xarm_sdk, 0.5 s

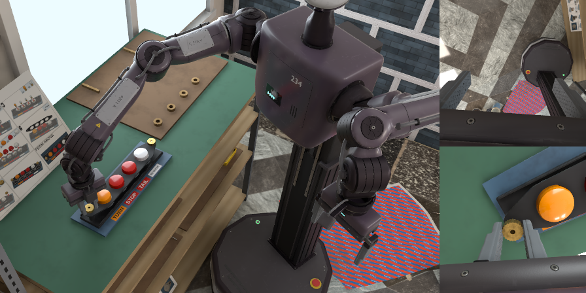R 645 -209 81, 0 0 -100, -100 -4 0, 26. L 340 383 408, 0 0 -100, 0 -100 0, 110. Base. Camera 889 632 1247, -44 -51 -74, -79 61 5
right.set_servo_cartesian([645.3, -209.3, 81.2, -179.9, -0.2, -87.6])
right.set_gripper_position(201)
left.set_servo_cartesian([340.2, 383.4, 408.3, 179.9, 0.1, 0.0])
left.set_gripper_position(850)
base.move(0.0, 0.0, 0.0)

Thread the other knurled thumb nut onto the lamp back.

right.set_servo_cartesian([645.5, -211.6, 75.4, -179.9, -0.2, -87.6])
right.set_gripper_position(156)
left.set_servo_cartesian([340.2, 383.5, 408.4, 179.9, 0.1, 0.0])
